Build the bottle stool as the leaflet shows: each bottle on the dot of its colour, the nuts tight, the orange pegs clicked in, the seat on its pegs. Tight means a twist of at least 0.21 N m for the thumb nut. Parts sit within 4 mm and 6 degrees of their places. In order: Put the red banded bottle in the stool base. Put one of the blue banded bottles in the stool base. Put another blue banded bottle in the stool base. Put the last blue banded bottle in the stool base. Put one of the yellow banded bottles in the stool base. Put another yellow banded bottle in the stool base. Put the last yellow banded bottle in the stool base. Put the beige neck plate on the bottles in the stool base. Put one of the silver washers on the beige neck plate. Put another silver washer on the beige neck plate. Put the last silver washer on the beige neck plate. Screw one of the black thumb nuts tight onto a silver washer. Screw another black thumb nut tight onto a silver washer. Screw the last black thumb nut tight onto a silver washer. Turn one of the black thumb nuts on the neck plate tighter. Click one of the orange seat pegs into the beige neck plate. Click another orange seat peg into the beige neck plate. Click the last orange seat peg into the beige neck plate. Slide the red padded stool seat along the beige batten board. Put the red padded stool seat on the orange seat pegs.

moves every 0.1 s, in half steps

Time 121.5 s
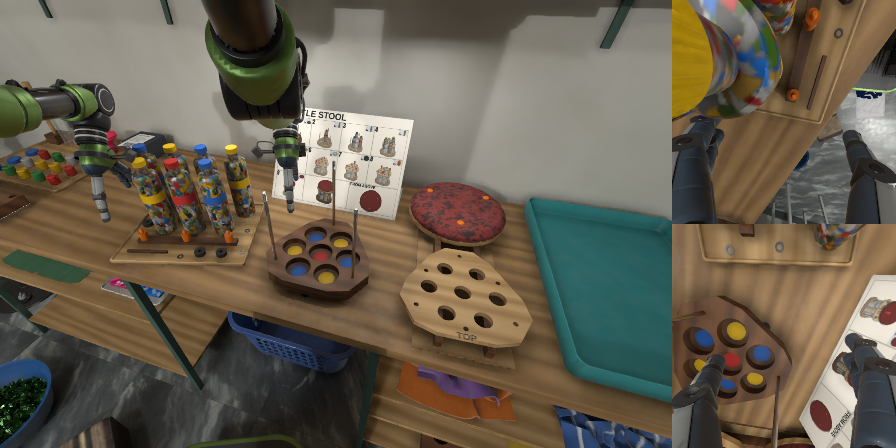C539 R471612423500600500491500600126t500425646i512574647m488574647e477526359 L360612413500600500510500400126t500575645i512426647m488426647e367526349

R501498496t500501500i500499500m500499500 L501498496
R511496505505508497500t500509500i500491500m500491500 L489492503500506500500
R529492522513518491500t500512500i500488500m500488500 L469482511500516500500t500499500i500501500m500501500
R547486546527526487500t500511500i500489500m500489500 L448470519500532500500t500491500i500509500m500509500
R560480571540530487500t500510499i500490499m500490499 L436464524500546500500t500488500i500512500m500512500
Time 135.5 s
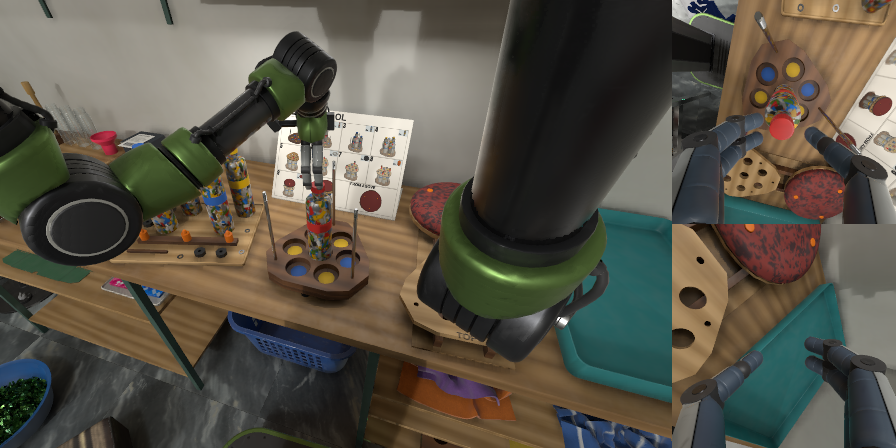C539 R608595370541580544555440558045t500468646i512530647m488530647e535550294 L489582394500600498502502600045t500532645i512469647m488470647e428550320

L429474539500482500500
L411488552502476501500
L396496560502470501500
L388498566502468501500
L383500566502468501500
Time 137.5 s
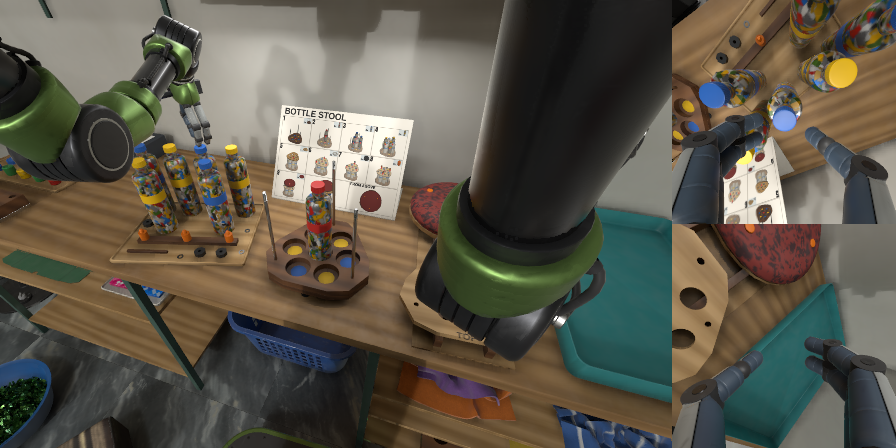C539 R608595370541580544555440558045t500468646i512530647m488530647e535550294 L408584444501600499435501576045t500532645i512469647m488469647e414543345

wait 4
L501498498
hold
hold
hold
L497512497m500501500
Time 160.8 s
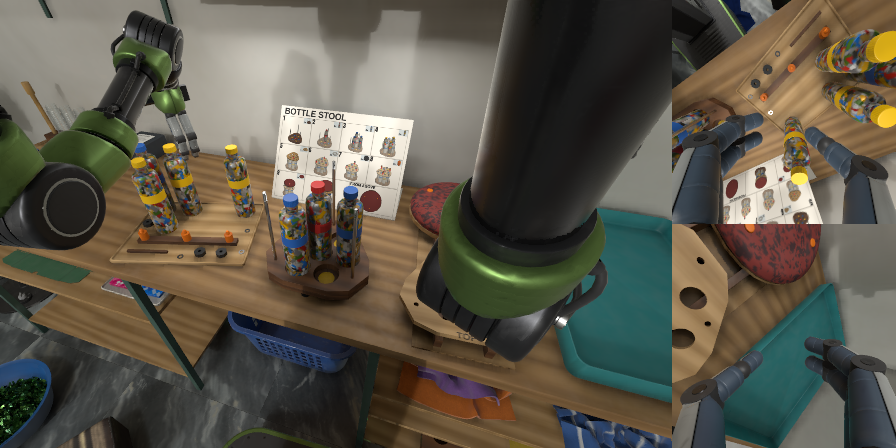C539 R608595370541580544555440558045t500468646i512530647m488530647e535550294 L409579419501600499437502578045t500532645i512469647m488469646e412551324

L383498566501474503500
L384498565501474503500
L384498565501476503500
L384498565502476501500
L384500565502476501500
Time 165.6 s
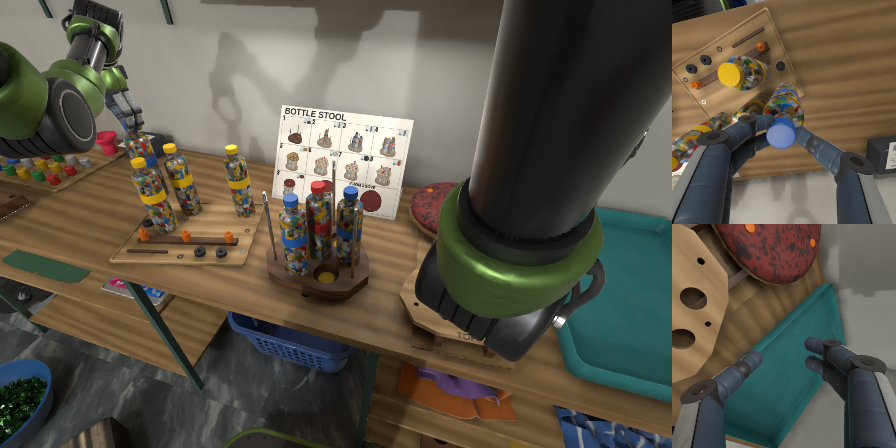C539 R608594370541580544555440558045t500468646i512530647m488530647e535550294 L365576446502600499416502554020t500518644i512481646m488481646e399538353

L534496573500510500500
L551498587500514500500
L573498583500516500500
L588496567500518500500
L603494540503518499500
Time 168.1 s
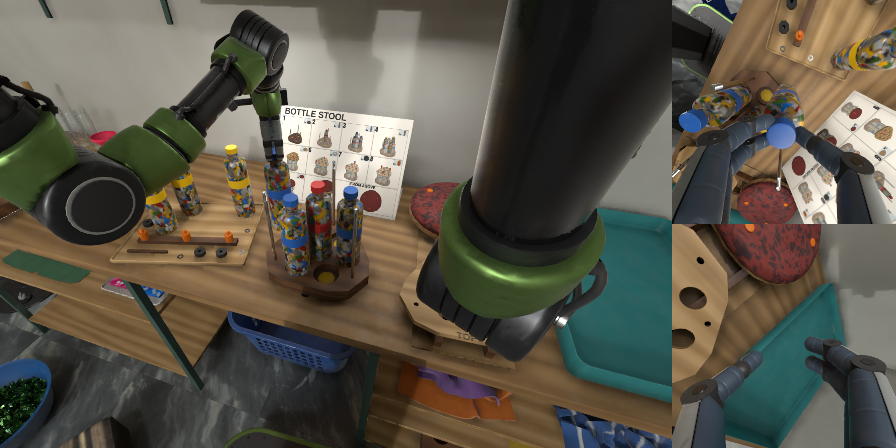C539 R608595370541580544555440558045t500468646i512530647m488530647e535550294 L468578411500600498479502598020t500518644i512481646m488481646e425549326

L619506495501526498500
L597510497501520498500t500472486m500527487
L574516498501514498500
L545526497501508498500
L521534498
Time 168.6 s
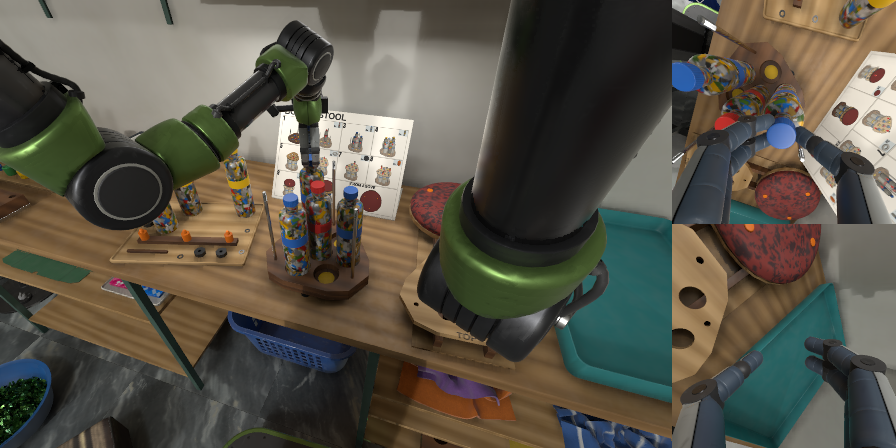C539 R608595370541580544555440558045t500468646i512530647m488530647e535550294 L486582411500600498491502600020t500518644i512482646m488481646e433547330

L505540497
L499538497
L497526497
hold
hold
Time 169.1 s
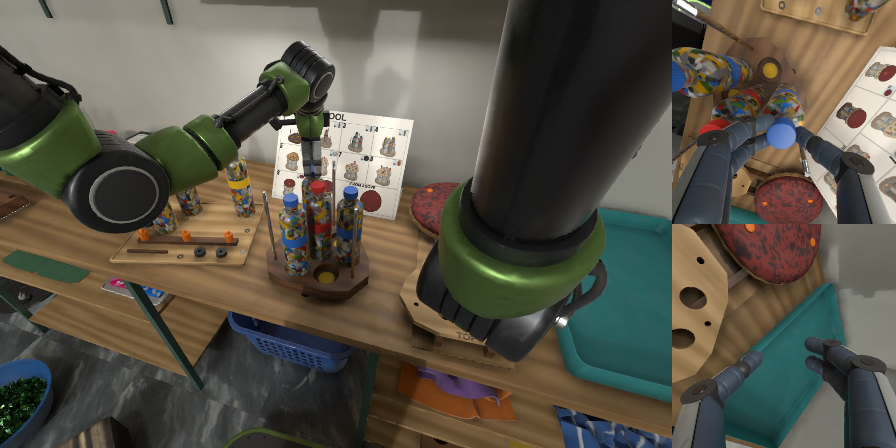C539 R608595370541580544555440558045t500468646i512530647m488530647e535550294 L487588411500600498491502600020t500518644i512482646m488481646e433547329

hold
L496500499t500485494i500513495m500514495
Lt500501500i500501500m500501500
Lt500501500i500499500m500499500
Lt500502500i500497500m500497500
L499500497t500502500i500496500m500496500
Lt500505500i500494500m500494500
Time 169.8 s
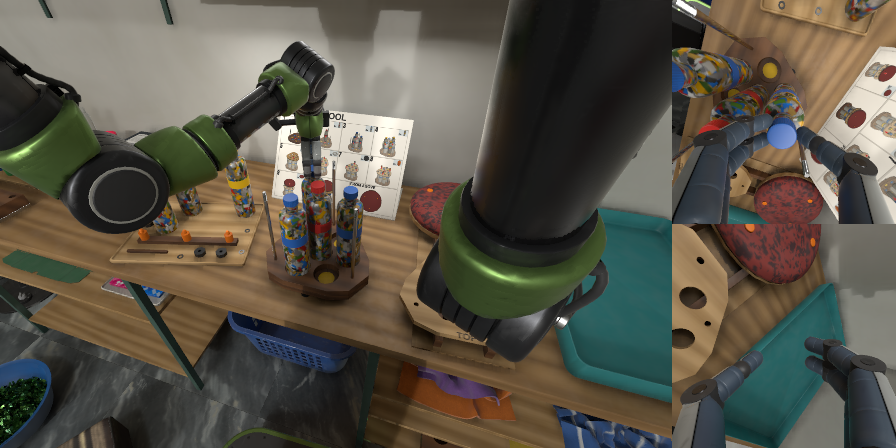C539 R608595370541580544555440558045t500468646i512530647m488530647e535550294 L486588411501600498491502600026t500522644i512479646m488478646e433547329

Lt500507501i500494500
Lt500505501i500496500
hold
hold
L496486499t500504500i500496500m500496500
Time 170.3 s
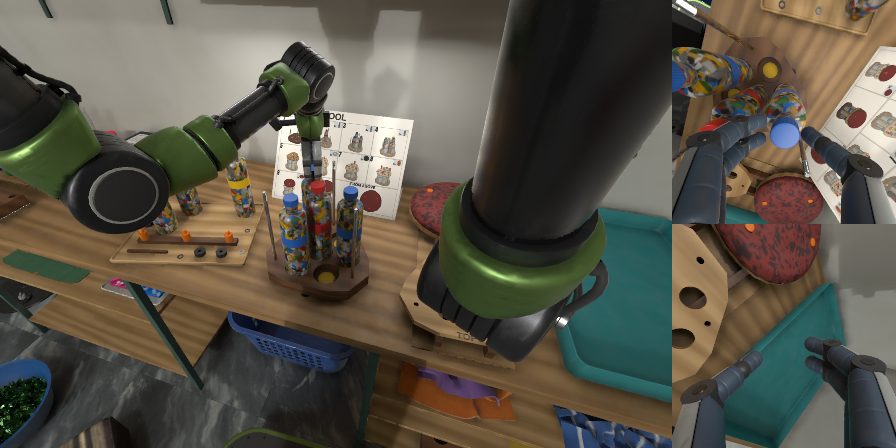C539 R608595370541580544555440558045t500468646i512530647m488530647e535550294 L487588411501600498491502600038t500528645i512473646m488473647e433547329

L496464499
L485446500500498500500
L470442501500496500500
L446454504500490500500t500501500
L419472506500482500500
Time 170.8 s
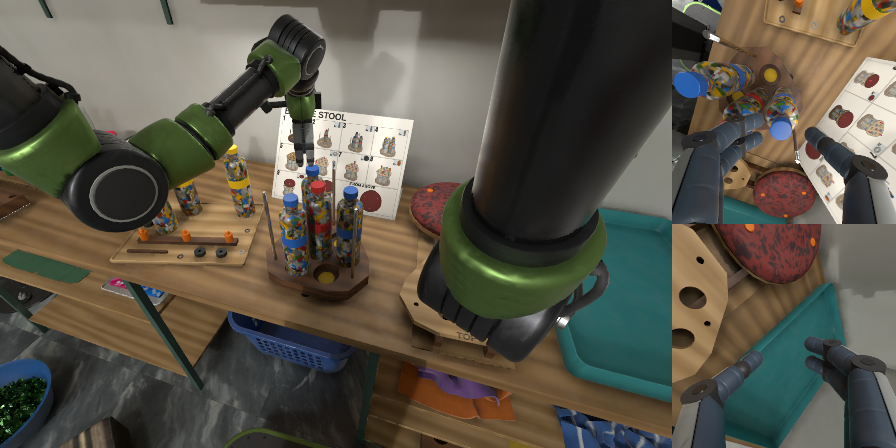C539 R608595370541580544555440558045t500468646i512530647m488530647e535550294 L481579411501600499487501599045t500532645i512469646m488469647e432547329

L392488511500476500500
L373496511500472500500
L364500512499470502500
L360500511499468502500
L362500512501468503500
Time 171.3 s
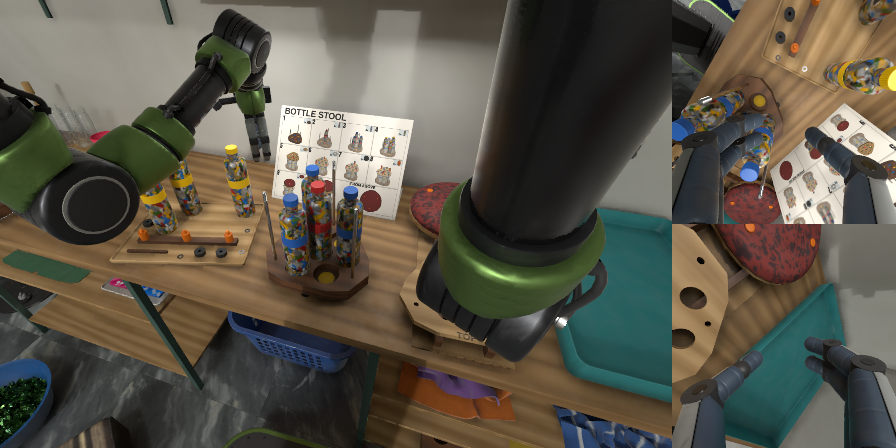C539 R608595370541580544555440558045t500468646i512530647m488530647e535550294 L453578414501600499466502594045t500532645i512469646m488469647e423550326

L362500512502468501500
L362500512501468503500
L360500513501468503500
L360498513501468503500
L360500513499468502500
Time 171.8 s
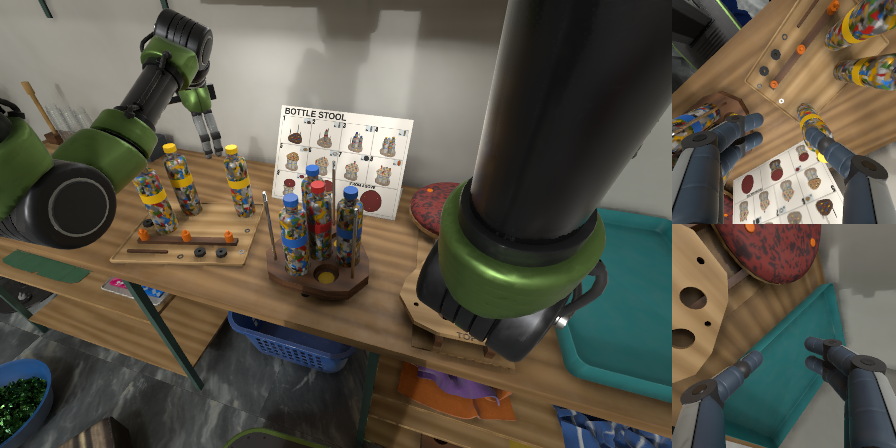C539 R608595370541580544555440558045t500468646i512530647m488530647e535550294 L423578418501600500444501583045t500532645i512469646m488469647e416551323

L360500511500468500500
L362500512500468500500
L362498512501468503500
L362498514501468503500
L367502511499468502500
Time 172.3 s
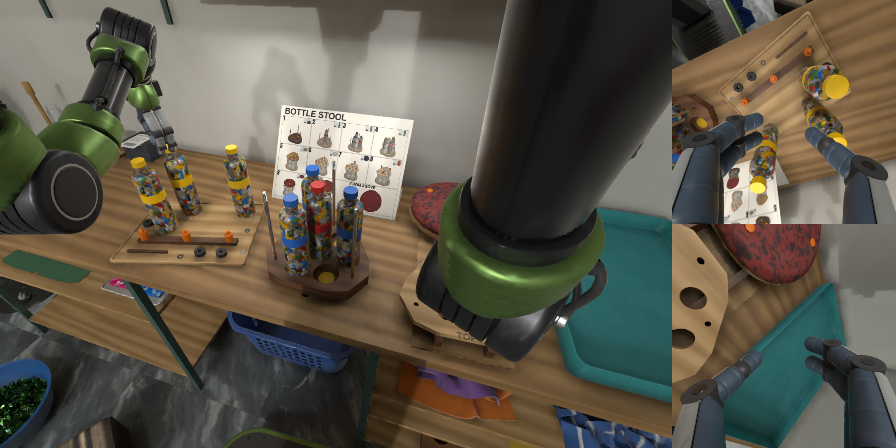C539 R608595370541580544555440558045t500468646i512530647m488530647e535550294 L393578421501600500426501567045t500532645i512469646m488469647e410550327

L377506510499470502500
L401516507499476502500
L434528505501484503500
L461528503
hold
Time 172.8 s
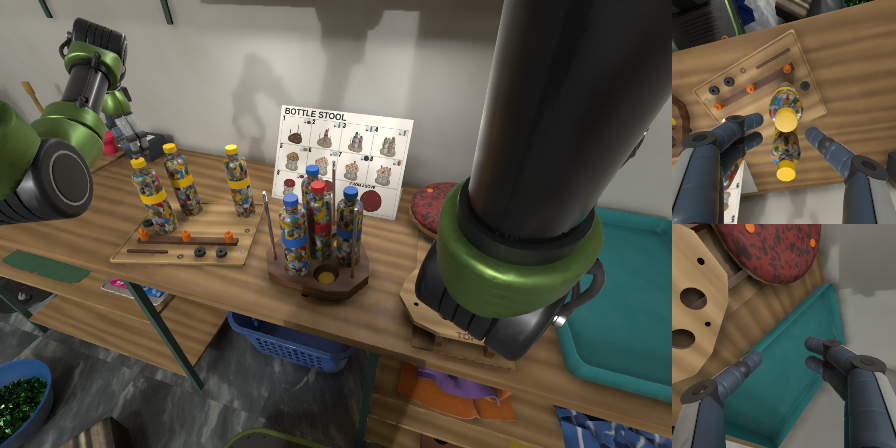C539 R608595370541580544555440558045t500468646i512530647m488530647e535550294 L376583423501600500417501556045t500532645i512469646m488469647e405549331

L494506498
hold
hold
hold
L498514499t500498500i500502500m500502500
L496530499t500491498i500507499m500507499
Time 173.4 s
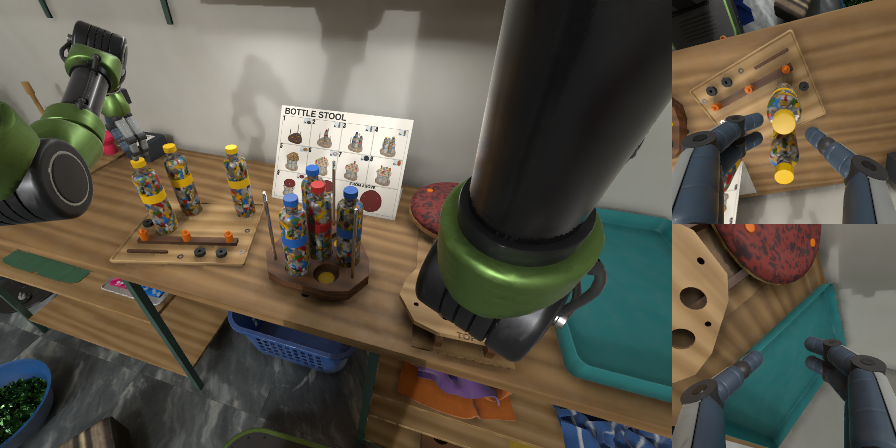C539 R608595370541580544555440558045t500468646i512530647m488530647e535550294 L375584423500600500417500556045t500532645i512470646m488470647e405549331

L496540499t500496499i500503499m500503499
L499538497t500501500i500499500m500499500
L499526497i500497501m500497501
Li500498501m500498501
hold
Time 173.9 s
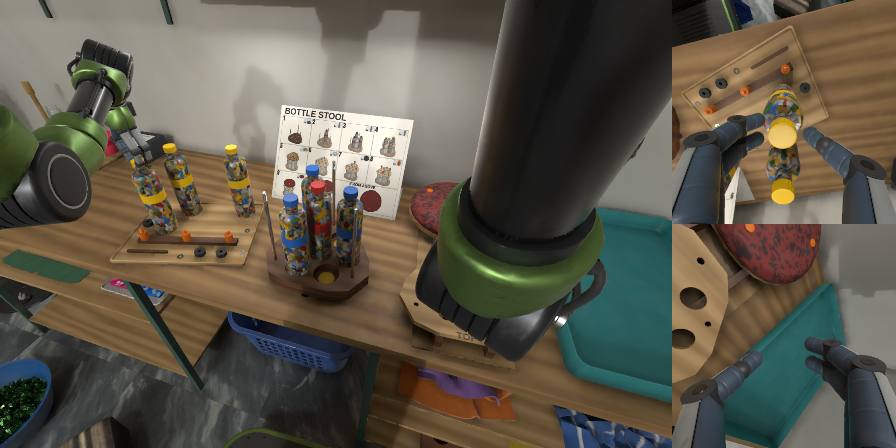C539 R608595370541580544555440558045t500468646i512530647m488530647e535550294 L375591423500600500417500556042t500530645i512471647m488471647e405549330

Lt500497501i500504500m500504500
Lt500489501i500512500m500512500
Lt500489500i500512500m500512500
Lt500496499i500503499m500503499
Lt500487495i500510497m500511496
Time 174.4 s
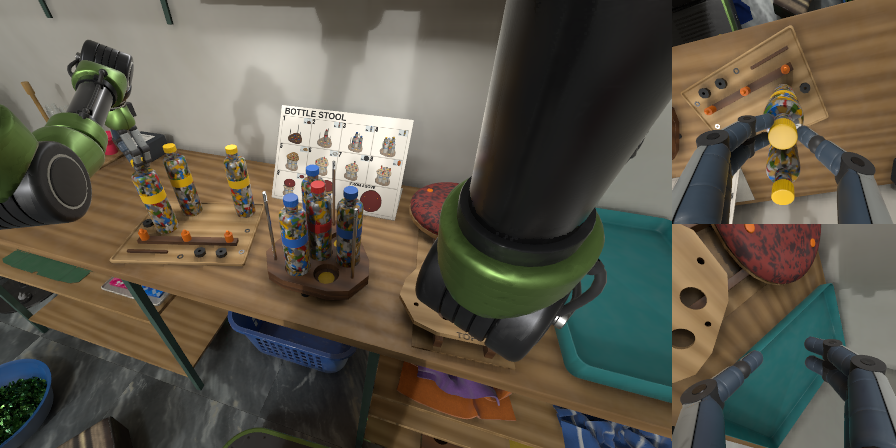C539 R608595370541580544555440558045t500468646i512530647m488530647e535550294 L375591423500600500417500556025t500522646i512481647m488479647e405549329

Lt500475489i500518493m500520492
L501496498t500468483i500525489m500527488
L501480498t500475488i500519492m500523491
L499462497499500497500t500479491i500516494m500521493
L498442499i500517494
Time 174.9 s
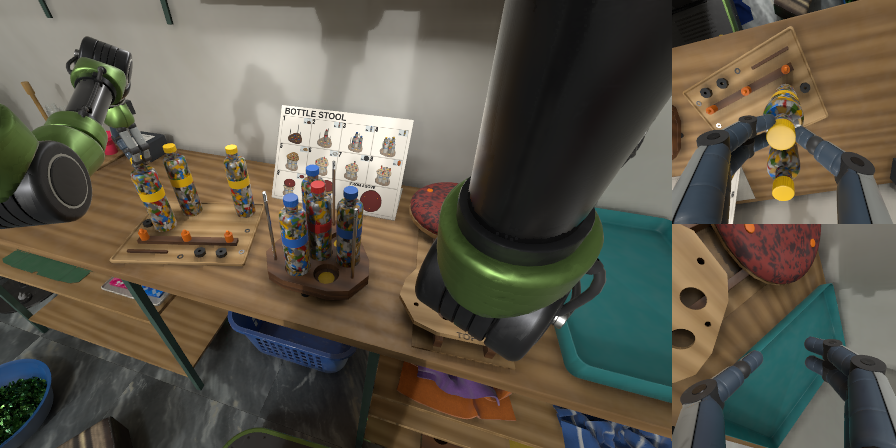C539 R608595370541580544555440558045t500468646i512530647m488530647e535550294 L375589423501600500417501556020t500518644i512482646m488480646e405549330

L498430499t500478490i500518493m500522491
L500434500t500475488i500521491m500525489
L501446498499500497500t500472486i500523490m500527488
L501468496t500471485i500524489m500528487
L499482497
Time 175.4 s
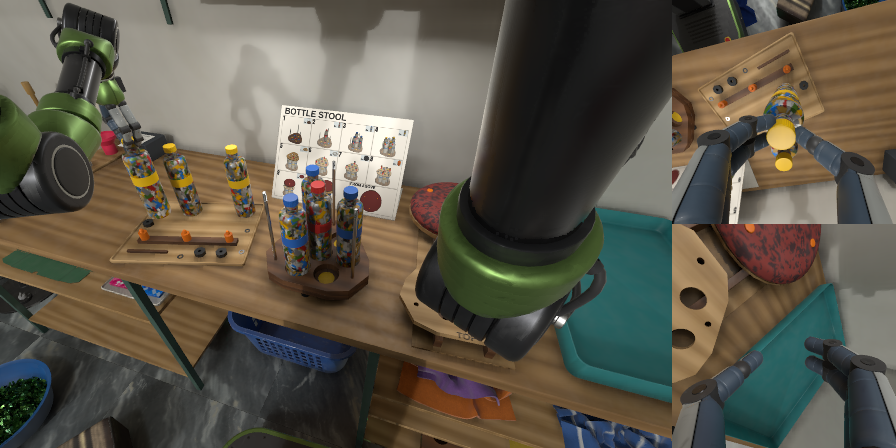C539 R608595370541580544555440558045t500468646i512530647m488530647e535550294 L375577423502600499417502556020t500518644i512483646m488480646e404548333

hold
hold
hold
L519498485500502500500
L541498469500506500500
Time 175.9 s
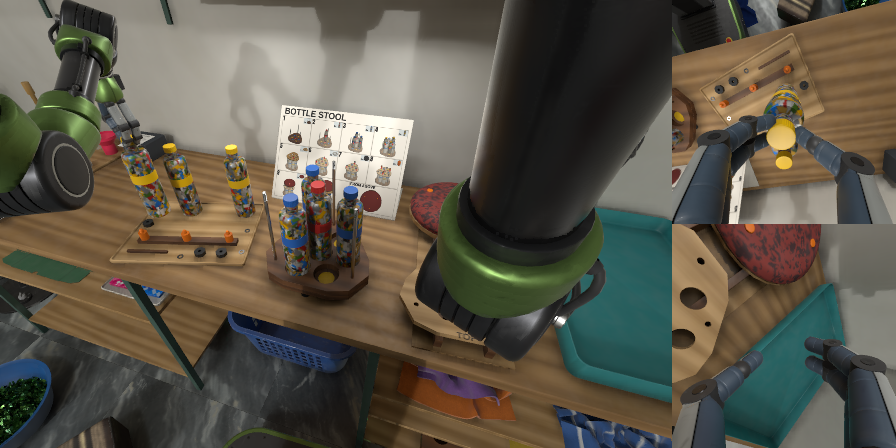C539 R608595370541580544555440558045t500468646i512530647m488530647e535550294 L375576423502600499417503556020t500518644i512483646m488480646e405548333

L570498450500512500500
L590498438500518500500
L605496432500522500500
L611496432500526500500
L614498435500528500500
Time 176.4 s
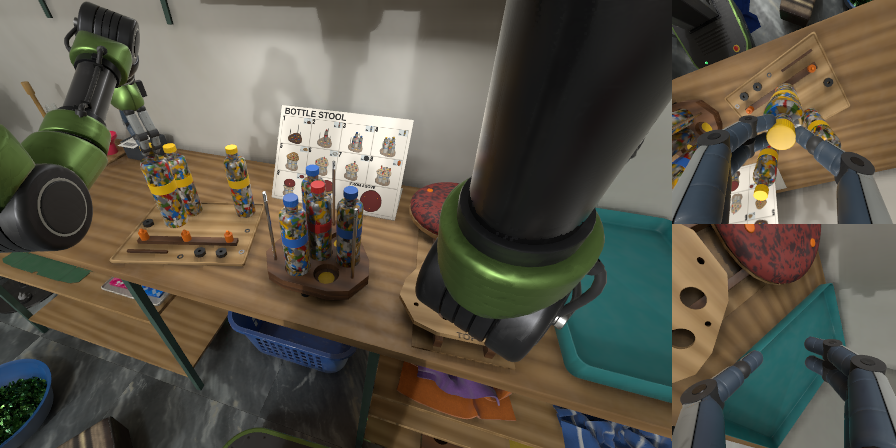C539 R608595370541580544555440558045t500468646i512530647m488530647e535550294 L395576411501600499425502566020t500518644i512483646m488480646e410552319

L618498438501532498500
L618498438499534497500
L618498438499534497500
L614498435499536497500
L614498430501538498500
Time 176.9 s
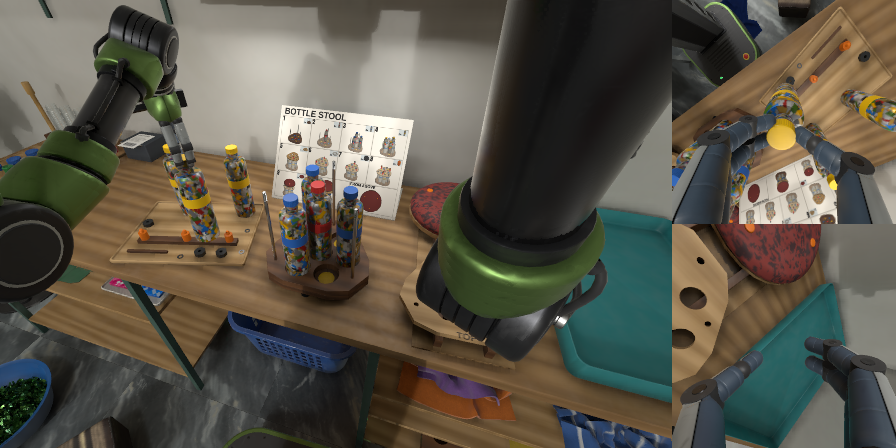C539 R608595370541580544555440558045t500468646i512530647m488530647e535550294 L421576397501600499444502583020t500518644i512483646m488480646e411553306

L611498425501538498500
L608498422499540497500
L605500419498540499500
L603502417498542499500
L602502414499544497500
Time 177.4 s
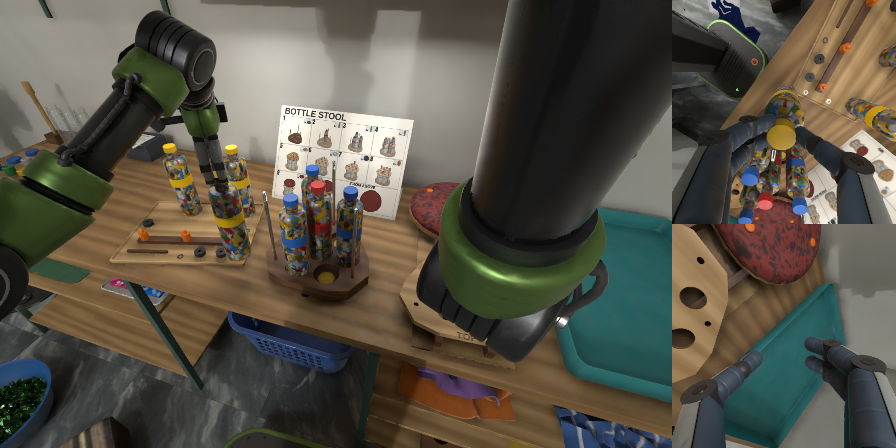C539 R608595370541580544555440558045t500468646i512530647m488530647e535550294 L444576380500600499471501596020t500518644i512483646m488480646e407553297

L602504414499546497500
L601504416499546497500
L605506424499544497500t500472486i500525488m500529487
L609506438499542497500
L614506456499538497500
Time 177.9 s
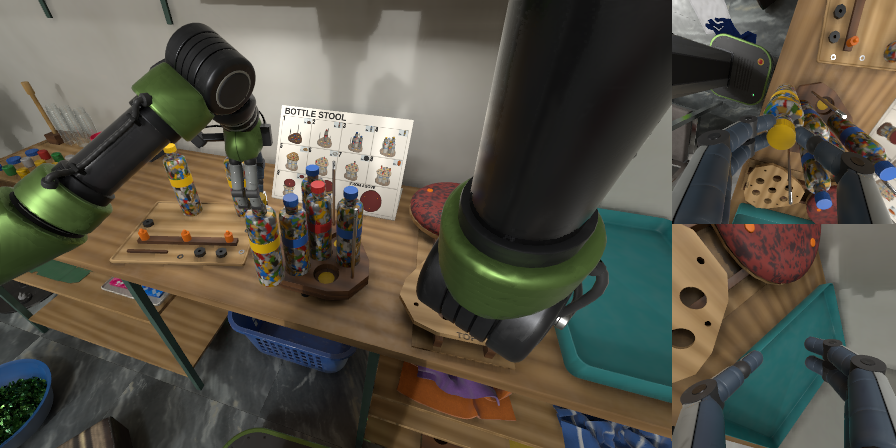C539 R608595370541580544555440558045t500468646i512530647m488530647e535550294 L467577363499600499505501600020t500518644i512483645m488480646e403553297

L612504482499530497500
L606504508499522497500
L593504537499510497500
L578504558
L555508565501496498500
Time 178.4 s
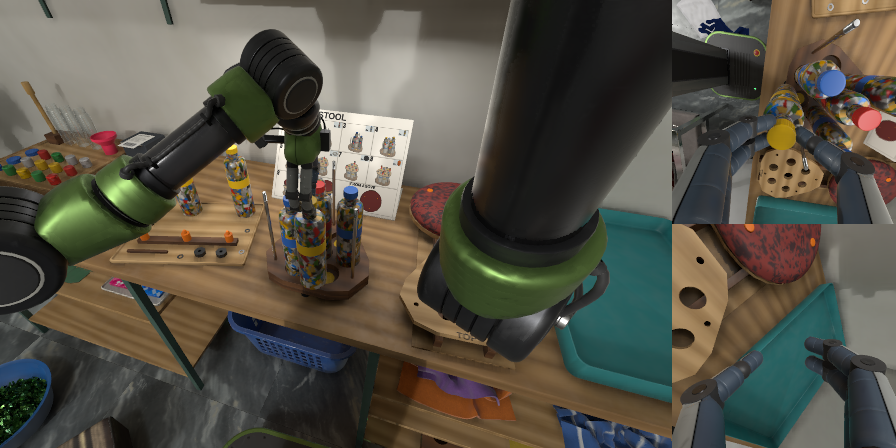C539 R608595370541580544555440558045t500468646i512530647m488530647e535550294 L490579366500600498519502598020t500518644i512483645m488480646e418553307

L534514561501494498500
L517524541
L506534521
L500540506
L496538499
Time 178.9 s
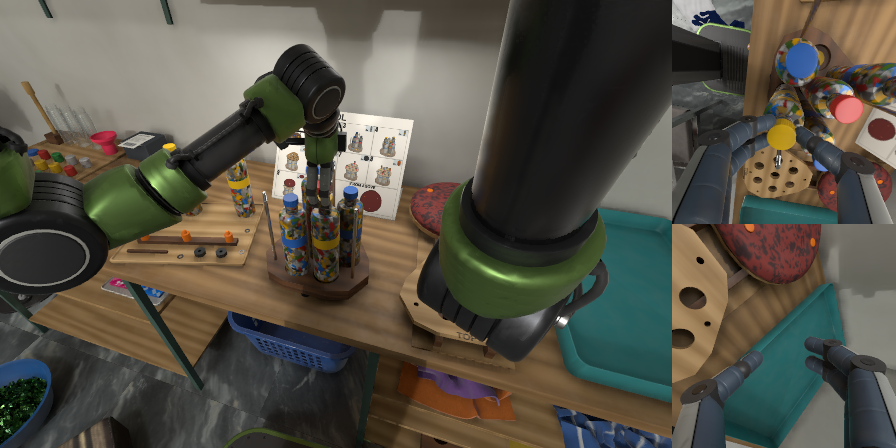C539 R608595370541580544555440558045t500468646i512530647m488530647e535550294 L495585375500600498517502599020t500518644i512483645m488480646e423552311

L496526499
hold
L498502499
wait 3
Lt500479491i500519492m500522491
Lt500493498i500507498m500508498
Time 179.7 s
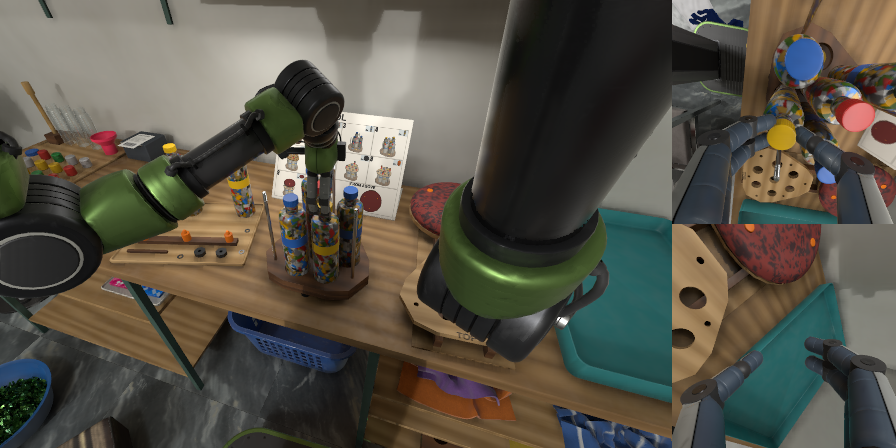C539 R608595370541580544555440558045t500468646i512530647m488530647e535550294 L495588375500600498517502599020t500519644i512483645m488480646e422552311

Lt500501500i500499500m500499500
Lt500502500i500498500m500498500
Lt500502500i500497500m500497500
Lt500503500i500496500m500496500
Lt500506500i500493500m500495500
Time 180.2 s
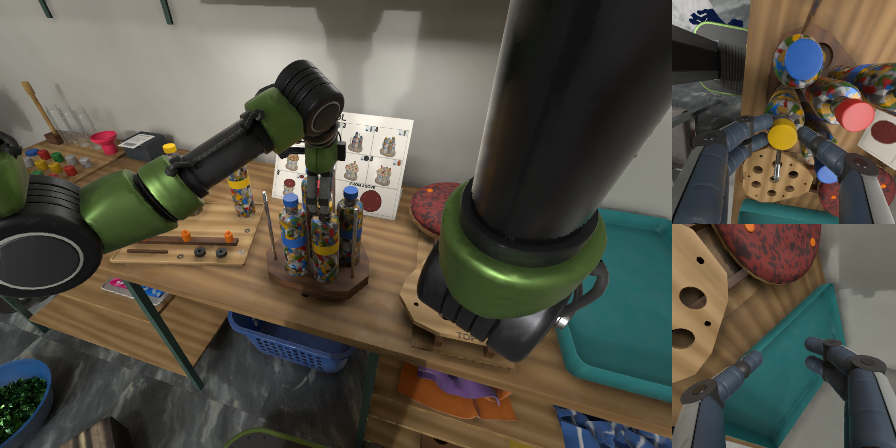C539 R608595370541580544555440558045t500468646i512530647m488530647e535550294 L495588375500600498517502599029t500523645i512479646m488476647e422552311

Lt500506501
Li500496501m500498500
Li500498501
L498496499t500504500i500495501m500496500
L496478499t500504500
L493456502i500496500
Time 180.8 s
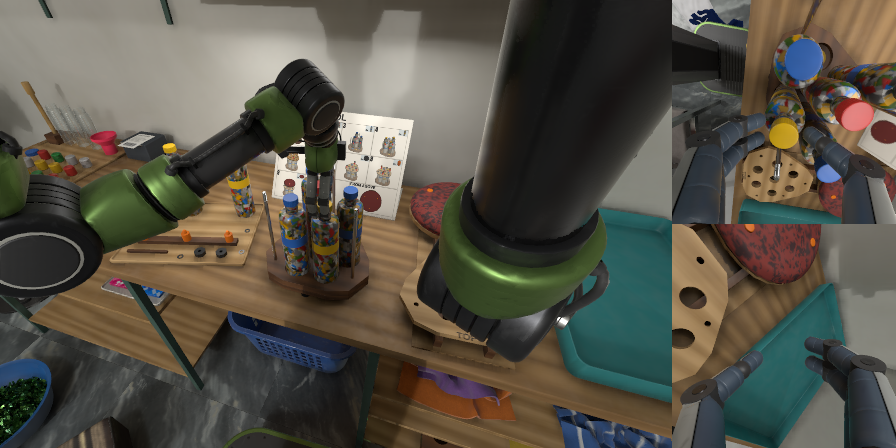C539 R608595370541580544555440558045t500468646i512530647m488530647e535550294 L495587375500600498517502599043t500531645i512471647m488471647e422552311

L486446510500496500500
L475448521500490500500
L456464541502484501500
L438480558502478501500
L422490576502472501500
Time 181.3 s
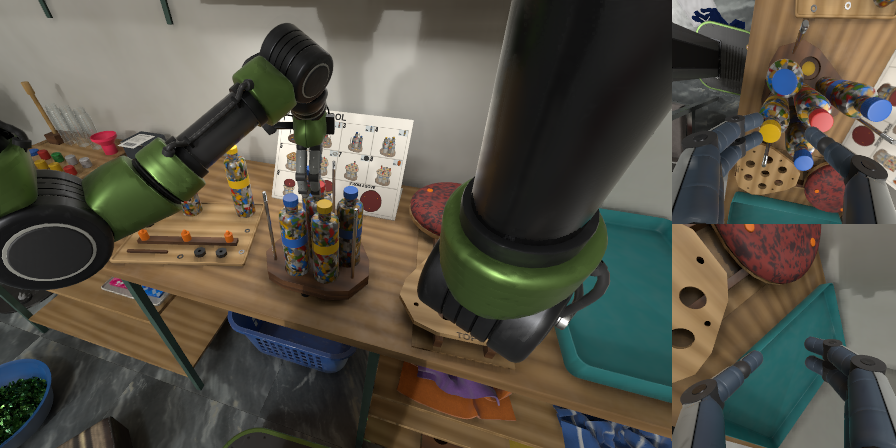C539 R608595370541580544555440558045t500468646i512530647m488530647e535550294 L488578381501600499508501600045t500532645i512469647m488469647e423552313

L411496585502468501500
L407498591502468501500
L405500592502468501500
L405500592502468501500
L405500592501468503500
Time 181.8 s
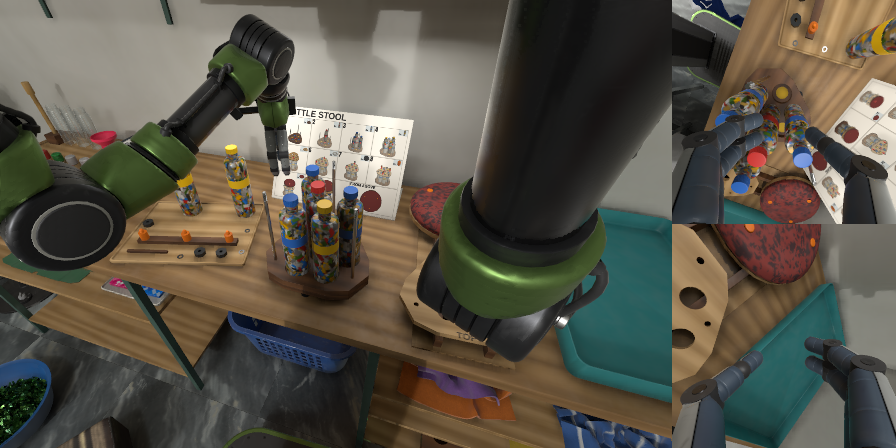C539 R608595370541580544555440558045t500468646i512530647m488530647e535550294 L469578402501600499484501599045t500532645i512469647m488469647e423551319

L406498593501470503500
L405498592502472501500
L405498592502472501500
L405500592502472501500
L405500592502474501500
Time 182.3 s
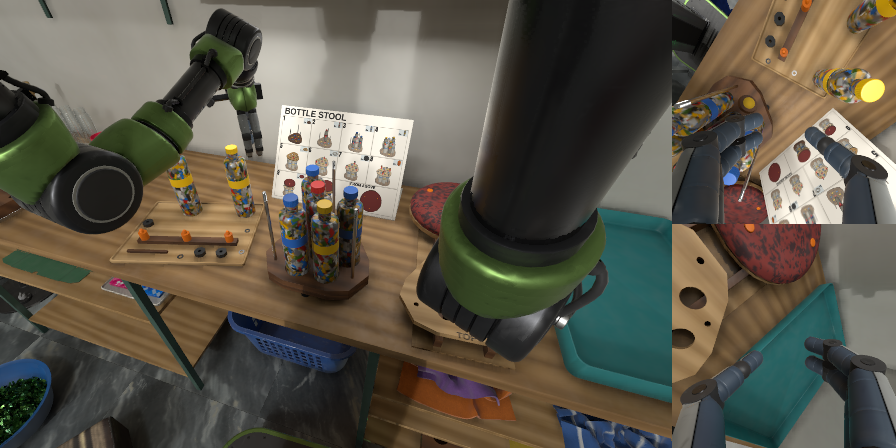C539 R608595370541580544555440558045t500468646i512530647m488530647e535550294 L448578422501600499463501593046t500532645i512469647m488469647e422548330

L407500591502474501500
L414504582502476501500
L426510571502480501500
L447520551501486503500
L465528531501492503500
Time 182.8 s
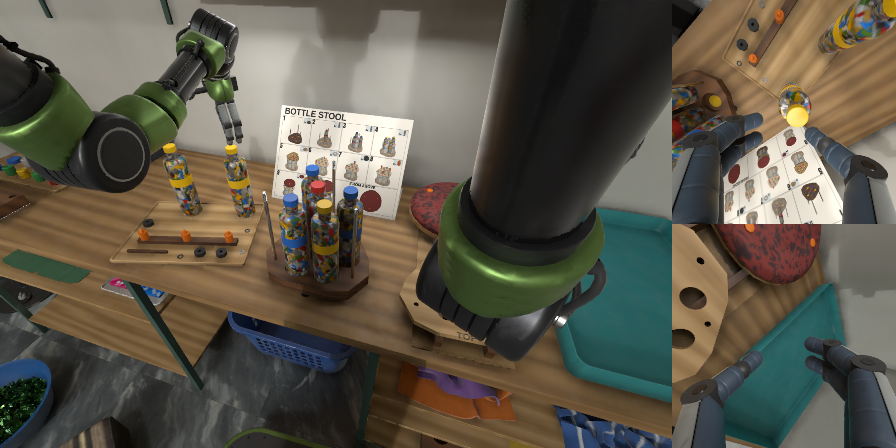C539 R608595370541580544555440558045t500468646i512530647m488530647e535550294 L431580440501600500448501585046t500532645i512469647m488469647e420544343

L483522514500496500500
L492510504
hold
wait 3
L498500499
hold
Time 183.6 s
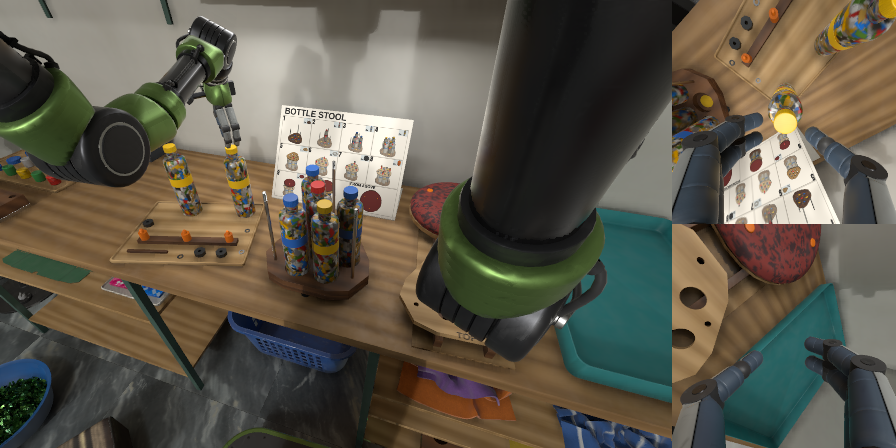C539 R608595370541580544555440558045t500468646i512530647m488530647e535550294 L429583442501600499446501584046t500532645i512469647m488469647e420543344

hold
L497498497
hold
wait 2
L497516501t500497499i500503499m500503499
L497532503t500491498i500507498m500507498
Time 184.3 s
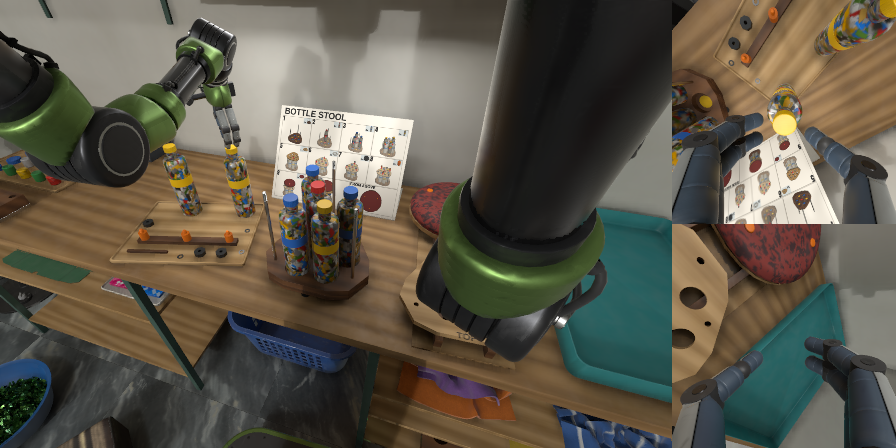C539 R608595370541580544555440558045t500468646i512530647m488530647e535550294 L429585442501600499446501584043t500530645i512470646m488470646e420543344

L497540503t500496499i500503499m500503499
L497536501t500501501i500499501m500499501
L498524499
Lt500503501i500498501m500498501
L499502497502500501500
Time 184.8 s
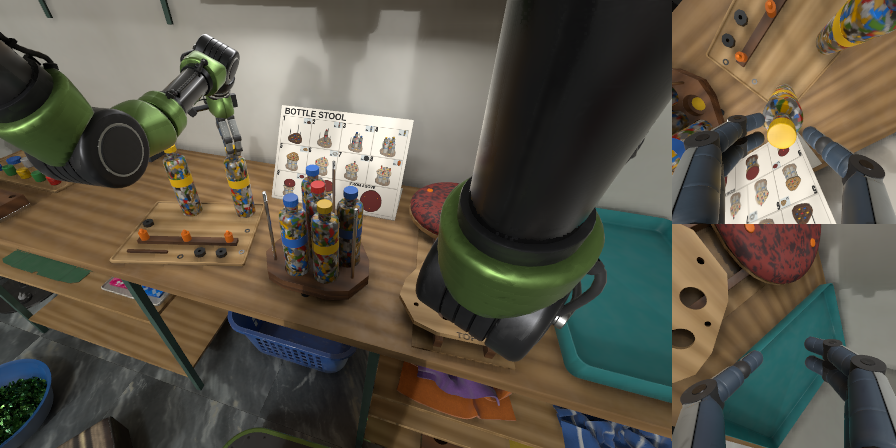C539 R608595370541580544555440558045t500468646i512530647m488530647e535550294 L429591443501600499446501584041t500529645i512471647m488471647e420543344

Lt500496500i500505500m500505500
Lt500488500i500512500m500512500
Lt500488500i500512500m500512500
Lt500496499i500504499m500504499
Lt500487494i500510496m500512495
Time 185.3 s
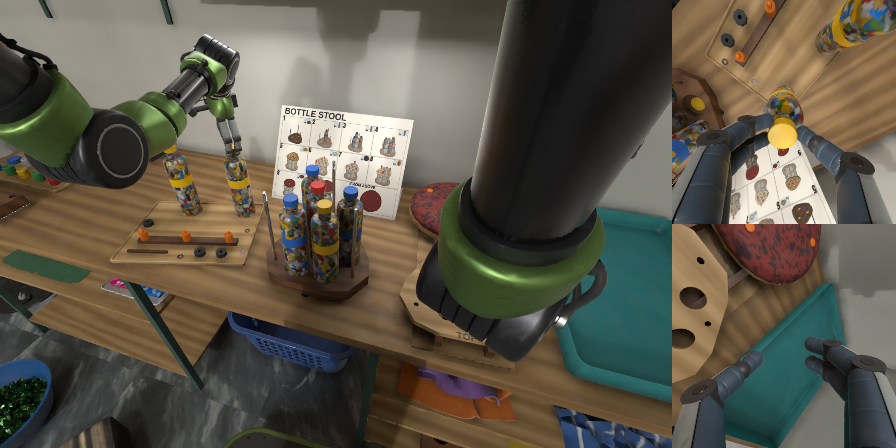C539 R608595370541580544555440558045t500468646i512530647m488530647e535550294 L429591443500600500446500584025t500521645i512480647m488479647e420543344

Lt500475487i500519492m500521491
L499494497t500469483i500524490m500526489
L499480497i500523490m500526489
L499462497t500471485i500524490m500527488
L498444499498500499500t500472486
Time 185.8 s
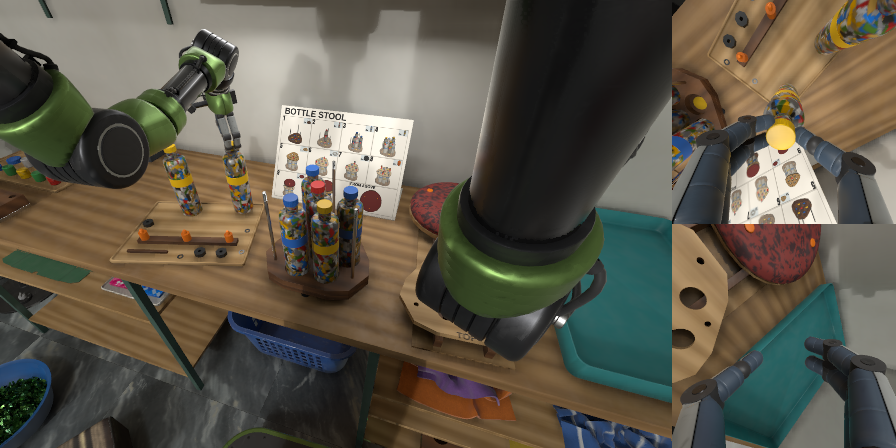C539 R608595370541580544555440558045t500468646i512530647m488530647e535550294 L429587443500600500446500584020t500518643i512482646m488480646e420543344

L498430499
L498434499
L499446497499500497500
L499468497
L499484497498500499500
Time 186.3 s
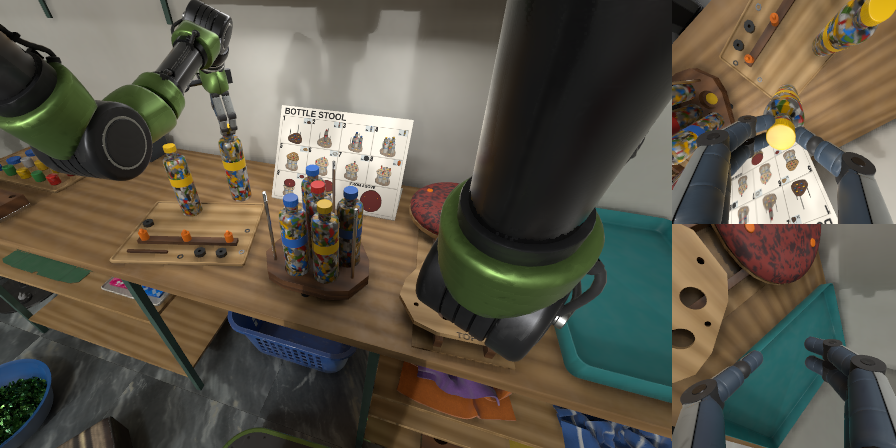C539 R608595370541580544555440558045t500468646i512530647m488530647e535550294 L429576443502600499446502584020t500518643i512482646m488480646e420542346

hold
L499496497
hold
L501496496
L520496489500504500500
L546498481500510500500
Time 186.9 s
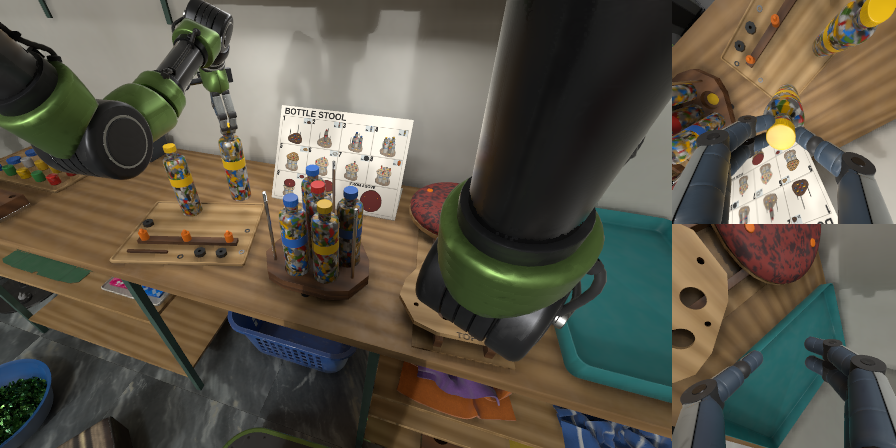C539 R608595370541580544555440558045t500468646i512530647m488530647e535550294 L429576443501600498447502585020t500518643i512482646m488480646e420542347

L578498472500516500500
L603498465501522498500
L619496466501526498500
L628496471501528498500
L632496480500526500500
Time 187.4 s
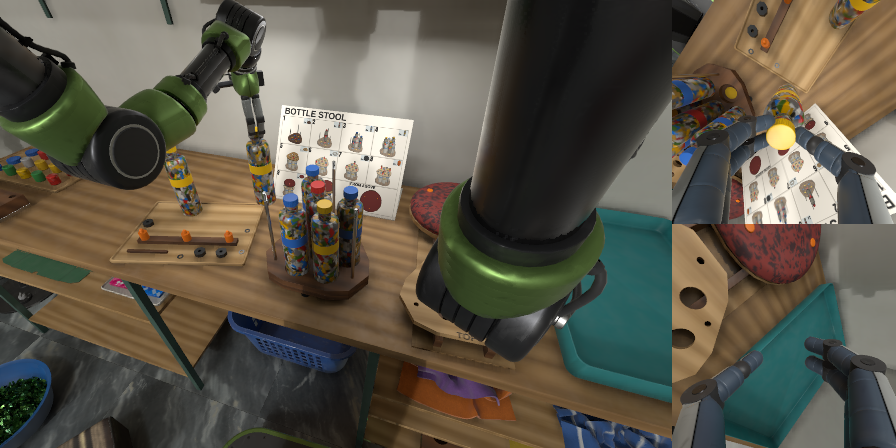C539 R608595370541580544555440558045t500468646i512530647m488530647e535550294 L451576436501600498461502592020t500518643i512482646m488480646e427543343

L632498486500526500500
L631500495500524500500
L630500498501524498500
L632500499501524498500
L631500497501522498500
